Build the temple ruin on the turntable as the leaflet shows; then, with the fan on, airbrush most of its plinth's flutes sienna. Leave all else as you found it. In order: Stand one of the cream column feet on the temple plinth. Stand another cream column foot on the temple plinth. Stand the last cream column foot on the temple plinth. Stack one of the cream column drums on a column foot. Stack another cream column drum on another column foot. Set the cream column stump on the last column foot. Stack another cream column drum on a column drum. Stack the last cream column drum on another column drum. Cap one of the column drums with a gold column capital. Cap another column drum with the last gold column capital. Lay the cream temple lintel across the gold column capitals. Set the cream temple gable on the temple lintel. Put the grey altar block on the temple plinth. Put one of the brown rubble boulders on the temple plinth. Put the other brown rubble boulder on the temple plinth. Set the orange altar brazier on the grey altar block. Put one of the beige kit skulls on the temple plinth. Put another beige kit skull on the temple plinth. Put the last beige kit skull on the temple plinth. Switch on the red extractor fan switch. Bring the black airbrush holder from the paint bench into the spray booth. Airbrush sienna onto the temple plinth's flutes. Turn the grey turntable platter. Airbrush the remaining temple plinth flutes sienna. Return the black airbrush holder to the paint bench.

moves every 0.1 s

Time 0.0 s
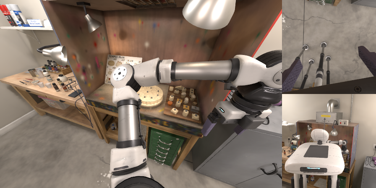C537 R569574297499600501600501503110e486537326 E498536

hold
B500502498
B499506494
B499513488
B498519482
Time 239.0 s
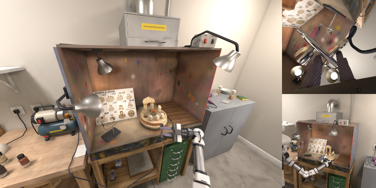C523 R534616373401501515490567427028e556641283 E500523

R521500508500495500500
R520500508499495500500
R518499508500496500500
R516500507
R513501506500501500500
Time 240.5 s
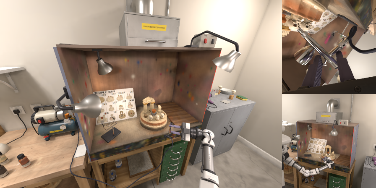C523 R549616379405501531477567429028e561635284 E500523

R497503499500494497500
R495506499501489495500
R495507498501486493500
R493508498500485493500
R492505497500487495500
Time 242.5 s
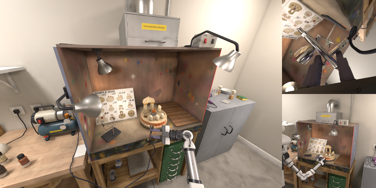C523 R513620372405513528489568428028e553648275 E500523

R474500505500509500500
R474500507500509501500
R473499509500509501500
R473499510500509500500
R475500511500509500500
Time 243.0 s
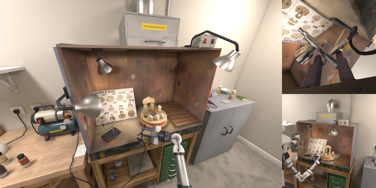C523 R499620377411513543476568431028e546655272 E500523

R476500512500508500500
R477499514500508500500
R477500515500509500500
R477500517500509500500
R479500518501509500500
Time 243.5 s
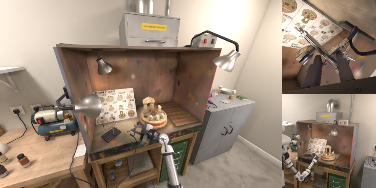C523 R486620386419513557465568436028e540658274 E500523

R479500519501509499500
R481500520500509500500
R483499521500509500500
R484500522500509500500
R485500523500509500500
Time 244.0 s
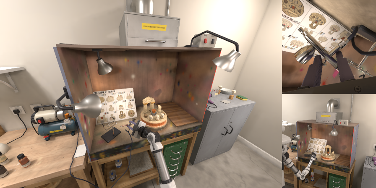C523 R476620397429513570455568442028e537658279 E500523

R486500523500508500500
R488500524500508500500
R490500524500508500500
R491499523501507500500
R493500522501506500500
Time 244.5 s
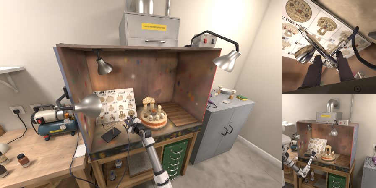C523 R470620410439512578448569449028e534655288 E500523

R495500522500505500500
R497499522500504500500
R498500522500504500500
R499500522500505500500
R500500522500505500500
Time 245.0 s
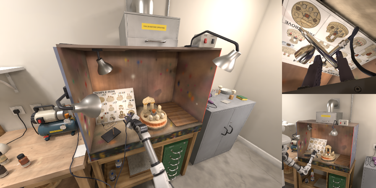C523 R469619421445513583444568453028e531650296 E500523

R502500521500504500500
R504499520500504500500
R504498517
R504498508500495500500
R503496498500487501500
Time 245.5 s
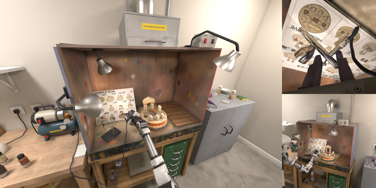C523 R470619430444513582445568452027e531645302 E500523

R502492488499483502500
R499487480498482502500
R494481472499481502500
R489476466499480502500
R486474462499480501500
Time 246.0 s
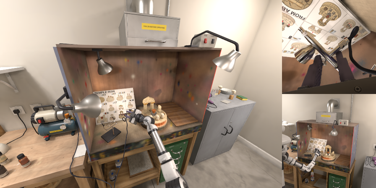C523 R467610417420512558462565434027e540638303 E500523

R483472459499481501500
R480472457501486501500
R477473456503491500500
R474475456503493499500
R473477458504495499500
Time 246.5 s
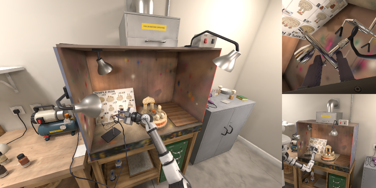C523 R455596394410512541477567430028e543637302 E500523

R470483471505499499500
R469491487505504499500
R473497500504507499500
R480501507504508500500
R489501506
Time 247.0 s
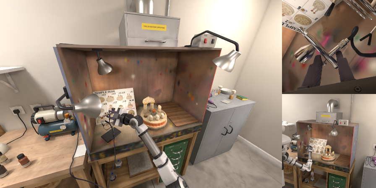C523 R441593390414509550472573438028e540638303 E500523

R497501502501502500500
R501500501
hold
hold
R497503502501504500500
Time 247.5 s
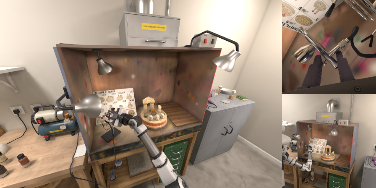C523 R441593391415509552471573439028e539638303 E500523

R493507504502509500500
R490509500501509501500
R490509495499506502500
R493513494498503502500
R496517496498501502500
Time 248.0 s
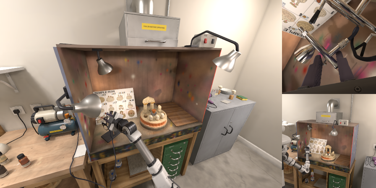C523 R437599390421507561462572442028e534645300 E500523

R498517498501500499500
R499516499505499495500
R499515499508499492500
R500514500510500490500
R499511499510500490500
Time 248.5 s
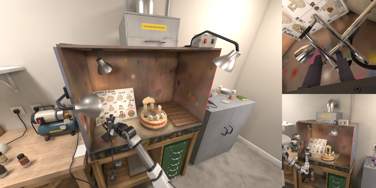C523 R436608389422510562472583452028e535648296 E500523

R498509498507499491500
R499506499504500494500
R499503499501500497500
R499502500
hold
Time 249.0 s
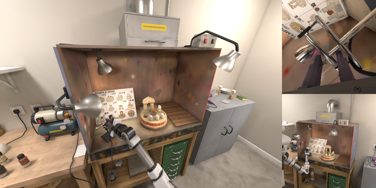C523 R436609389422512562479588457028e536647296 E500523

hold
R499502500499500500510
hold
hold
hold
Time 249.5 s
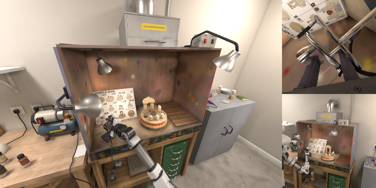C523 R436609389422512562479588456037e536647296 E500523

hold
hold
R499500501501500499500
R497498502502499498500
R499496500502499498500
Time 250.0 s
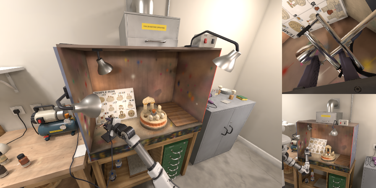C523 R435609389422513561481589458038e536646297 E500523

R504496496
R511497492e510499493
R516497488e513501488
R519497485500499500500e513503485
R520497484499498500500
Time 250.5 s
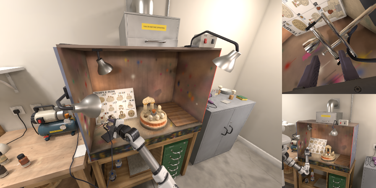C523 R443607383422513561482589458038e541647293 E500523

R527498484499498500462
R537500484499498499500
R546502490500497497500
R551504500502497494500
R553507507503498492500
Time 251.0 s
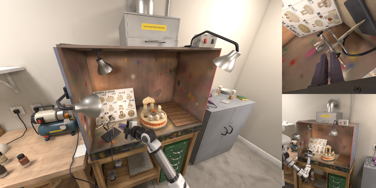C523 R466608378420517558490590458000e553645280 E500523

R553508510503499492500
R553508510503498492500
R552508510503498493500
R553508510503499493500e510494492
R552508510503499492500e509493494
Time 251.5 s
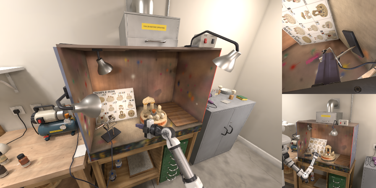C523 R495612383422525557504593464000e562640273 E500523

R553508510502499492500
R553508510502499493500
R553508510503499493500
R552508510503499492500
R552508510503499492500
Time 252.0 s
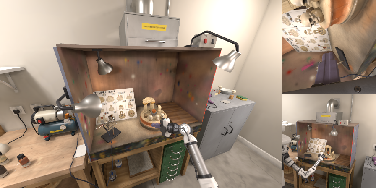C523 R524617388425533557518593469000e568635272 E500523

R552508510503498492500
R552508510503499493500
R551508509503499493500
R543507507502499494500
R530504506501500495500
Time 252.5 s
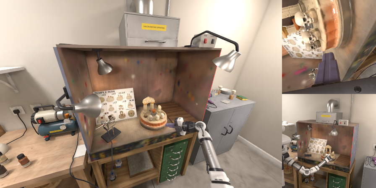C523 R549621393428539557530592474000e571626276 E500523

R518503504501500497500
hold
hold
hold
R500500500
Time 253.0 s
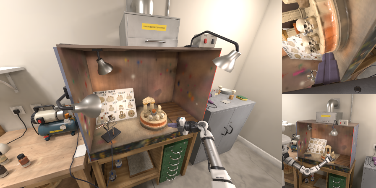C523 R553621394428540557532592475000e572625277 E500523

hold
hold
hold
hold
hold
